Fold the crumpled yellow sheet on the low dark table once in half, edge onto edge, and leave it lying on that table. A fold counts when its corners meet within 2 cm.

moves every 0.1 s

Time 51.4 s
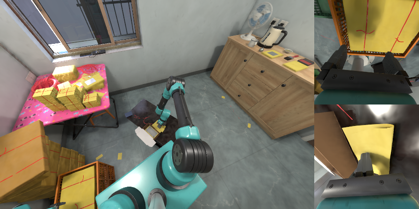C554 R508766371465586463558551563000 L359724211500600500476500597094

R496495496499499501500
R502487499498500502500
R509478501496500504500
R520478506494500505500
R532485512492500506500
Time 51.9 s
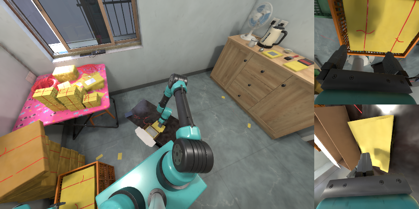C554 R511758370461582457555558560000 L359724211500600500476500597094

R535495514492500507500
R531504512494500505500
R521509509497500503500
R511510505
R504507502
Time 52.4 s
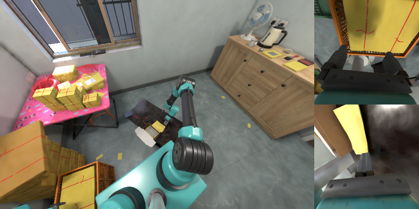C554 R525760376455574451550567555000 L359724211500600500476500597094

R501503501
hold
hold
R498504499
R497507498
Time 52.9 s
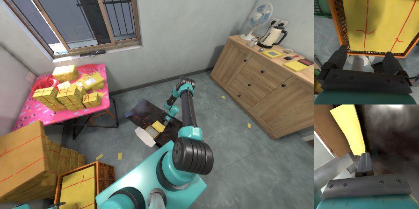C554 R525761376455574451550567555000 L359724211500600500476500597094

R497505496
R496502495
R495501495
R495500495
R495499494
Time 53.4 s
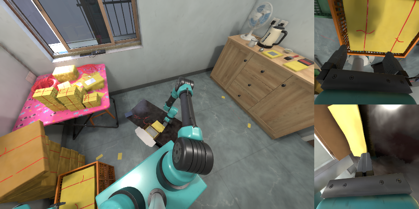C554 R522762373455574451550567555000 L359724211500600500476500597094

R495498494
R495498494
R495499495
R496499495
R496499496
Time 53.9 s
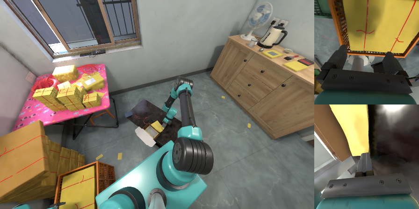C554 R520762371455574451550567555000 L359724211500600500476500597094

hold
hold
hold
R503500502
R505499505
R507496508501500499500
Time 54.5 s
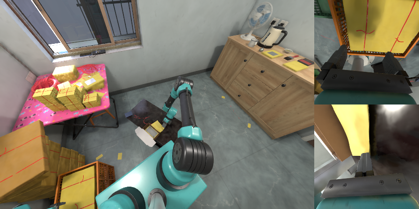C554 R521761371455574451550567555000 L359724211500600500476500597094

R506492509502500498500
R502487507503500497500
R496483504505500495500
R489486500506499494500
R484491496506499495500
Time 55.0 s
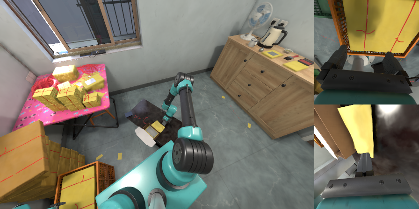C554 R521755374460580455554560559000 L359724211500600500476500597094

R485495495505500496500
R490497497503501497500
R494498499
hold
hold
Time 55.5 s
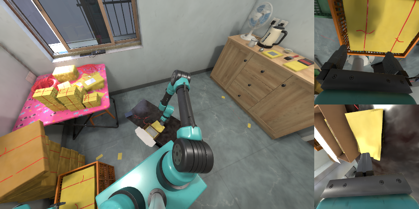C554 R515753373464585460557553562000 L359724211500600500476500597094

hold
R495503498501500499500
R489506496
R482510494501499499500
R479513493502500499500
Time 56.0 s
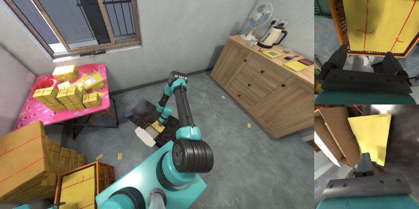C554 R509756371466586462557552564000 L359724211500600500476500597094

R481515494502500499500
R486516496501500499500
R491516497
R496513499
R499511500
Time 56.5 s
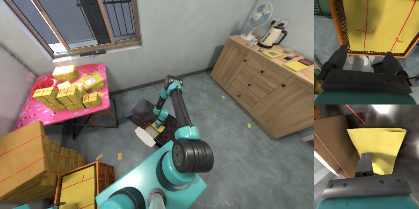C554 R504764369466587463558550564000 L359724211500600500476500597094

R500510500
R503506502
R506503506
R511503511
R516503516
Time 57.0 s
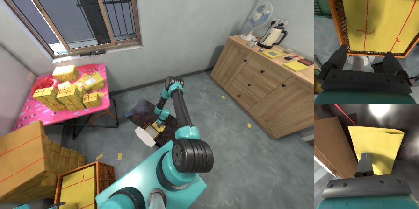C554 R507766372466586463558550564000 L359724211500600500476500597094

R519503518
R520503519
R521503520
R521503520
R521503520
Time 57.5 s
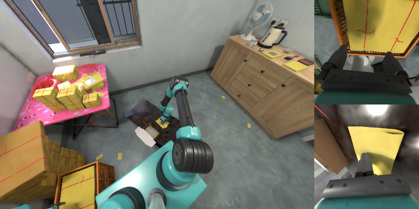C554 R517766382466586463558551564000 L359724211500600500476500597094

R520503520
R519503519
R518503517
R514503513
R509502508
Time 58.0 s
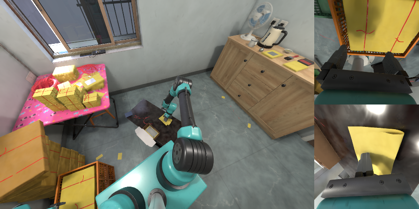C554 R526766391466586463558550564000 L359724211500600500476500597094

R505498504
R502492502
R502484501
R504479501
R511481503
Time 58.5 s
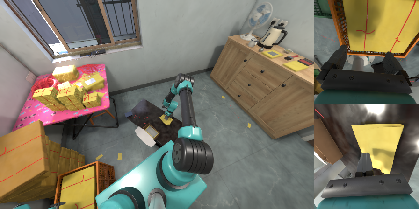C554 R528760392466587463558550564000 L359724211500600500476500597094

R518486504
R525490506
R526494506
R521496505
R513498503
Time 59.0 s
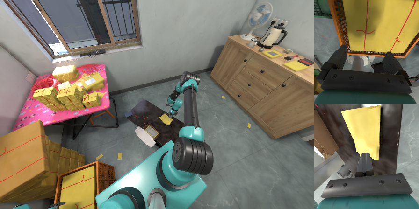C554 R540754395466587463558550564000 L359724211500600500476500597094

R507499502
hold
hold
hold
L501497504500501500491
L503493509501502500482
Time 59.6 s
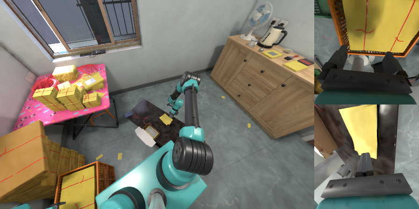C554 R541754395466587463558550564000 L359723213500600501477499597088

L506486517502503500500
L509481525502504500483
L516478537503507500500
L521476545505509499490
L527477551505511498500
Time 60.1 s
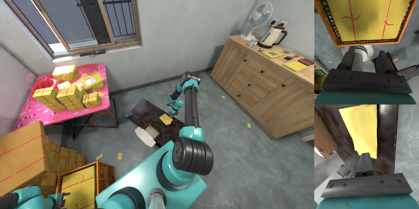C554 R541754395466587463558550564000 L367712231501600507489493599057

L531479555505513497490
L534482555505514497500
L536485555505515498491
L538488554504515498500
L539490554504515497491
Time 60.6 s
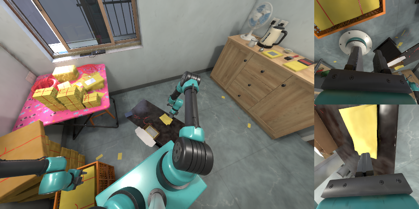C554 R541754395466587463558550564000 L385704258507599513513486598040

L541492554504516498500
L542493553504517498490
L542495553504516499500
L542497551504515499490
L544499551504514500500
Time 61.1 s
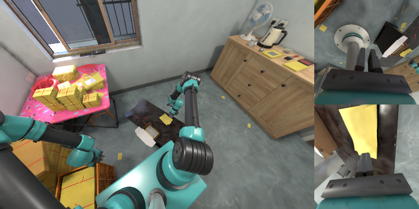C554 R541754395466587463558550564000 L410701289515598516543479588012

L544500550504514500494
L545501550505513500500
L546502549505512500495
L546504548505510500500
L547505547506509500500
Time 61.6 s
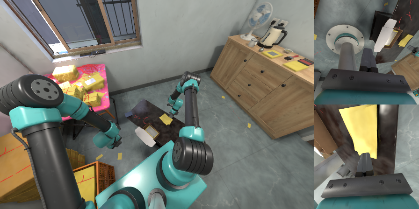C554 R541754395466587463558550564000 L436702316518596520561473574000

L548507546506508499500
L548508546506507499500
L549509545506506498500
L551510545506506498500
L550512542505505498500
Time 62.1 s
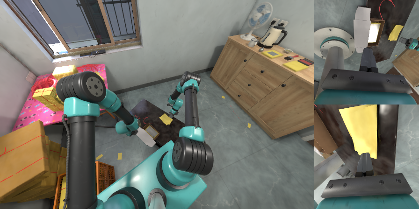C554 R541754395466587463558550564000 L461707337523594527569465563000

L550514541505504497500
L551517540506503496500
L551519539505502496500
L552521538505502496500
L551523536505502496500
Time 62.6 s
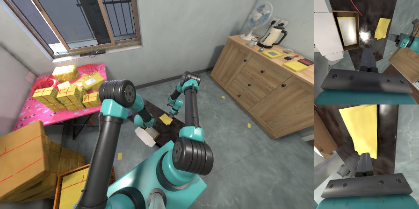C554 R541754395466587463558550564000 L492717360531589534570455555000

L551527533504501495500
L550531531504500495500
L547535528503500495500
L544538525503499495500
L537540520502499495500
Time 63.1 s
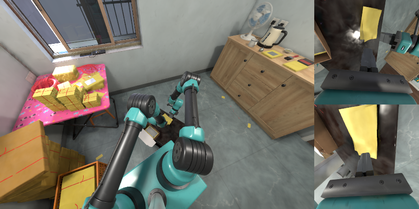C554 R541754395466587463558550564000 L519735375538584538567446552000

L529538515501498495500
L521536511501498495500
L515532508501498496500
L510527505500498497500
L506522504500498498500
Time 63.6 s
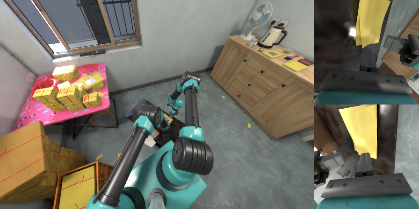C554 R541754395466587463558550564000 L529752379543582539562442553000

L503514503500498498500
L501509501
hold
L499501501
hold
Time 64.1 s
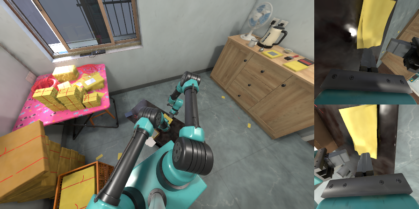C554 R541754395466587463558550564000 L530756379544581540560441554000

hold
hold
R502502501500501500500 L501504501
R504504501500502500500 L501507502
R505505501500503500500 L501511503
R504505501 L501514503
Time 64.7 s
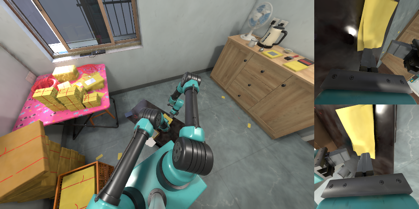C554 R542756396466587464560550563000 L530759380544581540560441554000

R504506501500502500500 L501514502
R504506501500503500500 L500512501
R505505501500503500500 L500509500
R504504502500502500500 L500509500
R504504502500502500500 L501507500
